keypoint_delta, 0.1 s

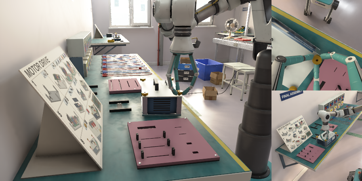R 160 262 760, 0 100 0, 10 0 -99, 19, tips 0 -15 198, 14 9 198, -14 7 198. Base. Camera 361, 0 32 95, 100 1 0

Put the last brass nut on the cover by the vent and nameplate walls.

R500501500499500485503500513t500501499i497499499m502499499 B500500500
